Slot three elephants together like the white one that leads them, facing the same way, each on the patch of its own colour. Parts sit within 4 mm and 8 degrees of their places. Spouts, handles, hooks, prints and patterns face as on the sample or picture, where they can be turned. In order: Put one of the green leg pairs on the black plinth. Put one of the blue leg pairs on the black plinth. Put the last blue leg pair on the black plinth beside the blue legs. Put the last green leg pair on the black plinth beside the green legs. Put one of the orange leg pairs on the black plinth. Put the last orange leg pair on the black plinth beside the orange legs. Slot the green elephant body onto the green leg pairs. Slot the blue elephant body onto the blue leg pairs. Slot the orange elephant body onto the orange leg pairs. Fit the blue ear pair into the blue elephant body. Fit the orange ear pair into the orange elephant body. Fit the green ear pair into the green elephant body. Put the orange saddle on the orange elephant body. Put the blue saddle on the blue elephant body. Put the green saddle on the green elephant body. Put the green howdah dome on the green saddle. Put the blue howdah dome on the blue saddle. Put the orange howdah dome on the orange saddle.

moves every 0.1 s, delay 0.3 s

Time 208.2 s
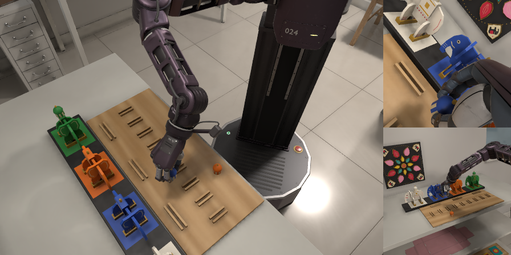C552 R484661339500600501441501420019t512523604i520553605m505555605r492535550l482534546e476592417

R463477473500502501500
R469486477t502506499m500498500l500500499
R478499483499502501500
R487507491
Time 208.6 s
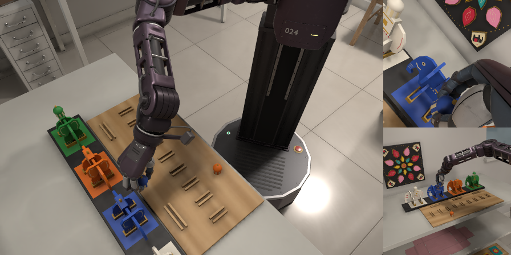C552 R468650327500600501438501421019t512523604i520553605m505555605r492535550l482534546e481590410

hold
R499501500500500501500t500504499i499497500
Rt500503499m500499499l501500501
Rt500502500i500498500r500500501
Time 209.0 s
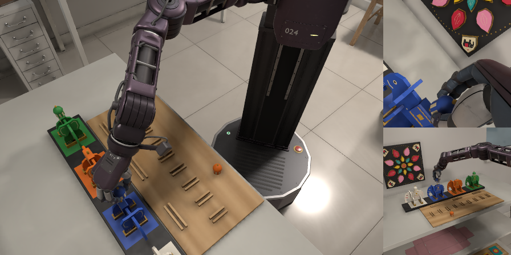C552 R460650321500600501437501422018t514524604i520554605m505555605r492535550l482534545e485594405

Rr500500502l500500502
Rt500502499m500501500
R502499501t500501499r500500502l500499502
hold
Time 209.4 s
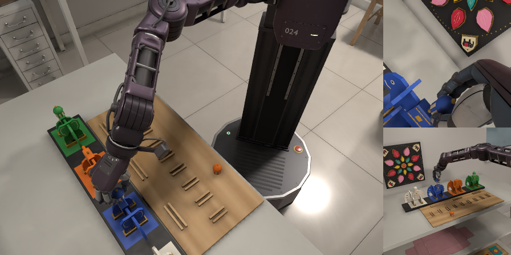C552 R460650321499600501437501422019t513523604i520554606m505555605r492535550l482534545e485594405

R502499501t500503499m500499500
Rt500506499i499497499m500498500
Rr500500499l500501499
Rr500500498
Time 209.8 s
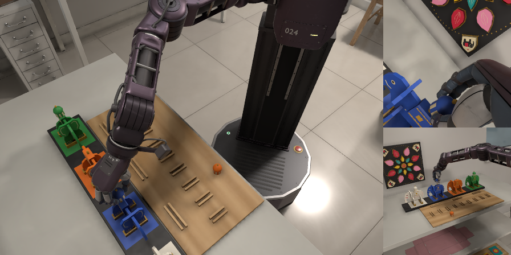C552 R460650321499600501437501422020t513522604i520554606m505556605r492535553l482533548e485594405

Rm500498499l500501498
R501501500499499501500
R501504499498497502500t501504499
R501505499498498502500
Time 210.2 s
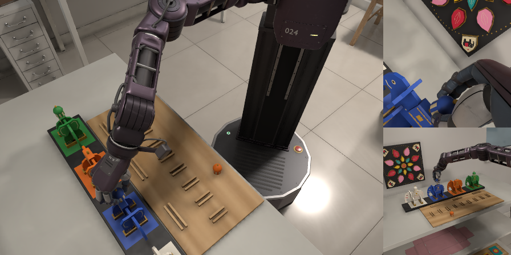C552 R460650321499600501437501422019t513524604i520554606m505555605r492535551l482534547e485594405

R501504500m500499500
R501503500
R501503501t500505499r500500499
Rm500498499
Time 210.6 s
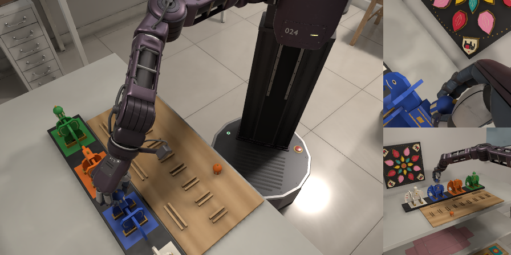C552 R460652320497600499439498421019t513523604i520553605m505555605r492535551l482534546e485595405

R502500501
hold
hold
Rt501508498i499495498m500497499
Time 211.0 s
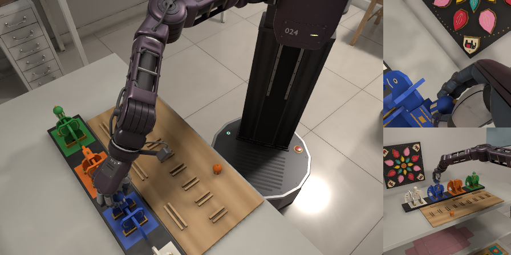C552 R460653320497600499439498421019t513523604i520554605m505555605r492535550l482534546e485595405

Rt502518495i499490497m500492498
Rt503528489i498485495m500487495r500501499l501500499
Rt503530487i498484494m499487494l500501498
Rt503527489i497485495r500501498
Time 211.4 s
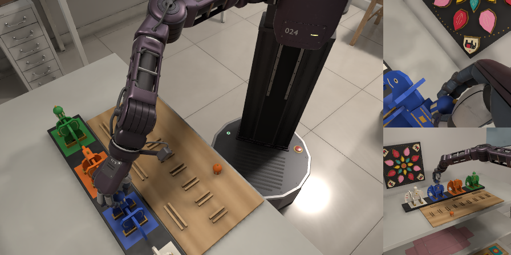C552 R460653320497600499439498421018t513524604i520553605m505555604r492535550l482534546e485595405

R501502501t502521493i497488496m500490496
R501504501r499501498l500500499
R501506502t503523491i498487495
R502507502t504526489i498486494m499488495
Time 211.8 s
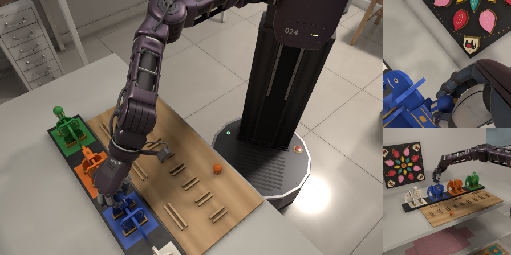C552 R460653320497600499439498421015t513525604i520552605m504554604r492536548l482535544e485595405

R502507502t504529487i497484494m499486494
R502506502500500500500t504530486
Ri497483494
Rt504529487i498483493
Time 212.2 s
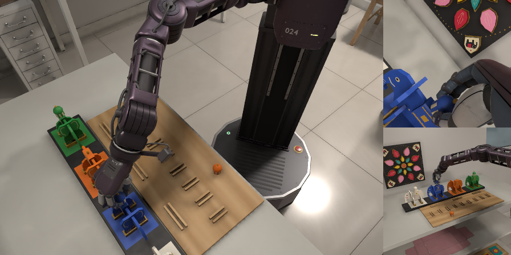C552 R460655320497600499439497421015t513525604i521552605m505554605r491536547l481535543e485596405

hold
hold
R501501501t502515495i498491497m500492497
R501499501500500500500t500501500i499500500m500500501
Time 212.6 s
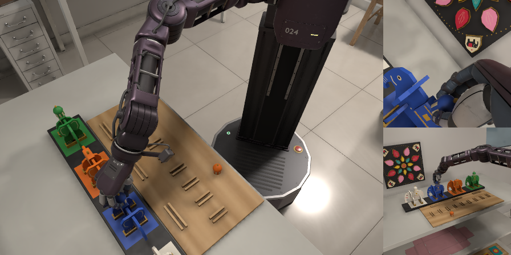C552 R461655321497600498439497421015t513526604i521552605m505554605r491536547l481535543e485596405

Rt500498500i499503500m500502500
Rt500497500i500504500m500504500
Rt500490500i500511500m500510500r500500501l500500501
R502497501t500489500i499511500m500511500r500500503l500500503
R502485501t500493500i499507500m501505500r500499503l500499503
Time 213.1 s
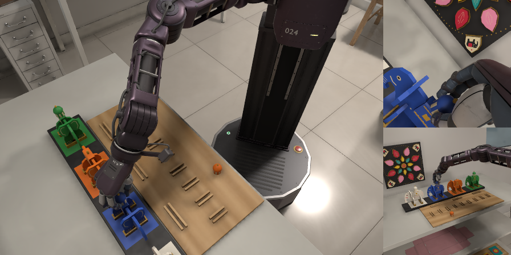C552 R460655321497600498439497421021t513523604i521555605m504557605r491536547l481535543e484596406

R503472502r500498505l501498504e498483504
R512467507r500498504l501499503
R522472514i500499500r500500503
R534489521r500500502l500500501
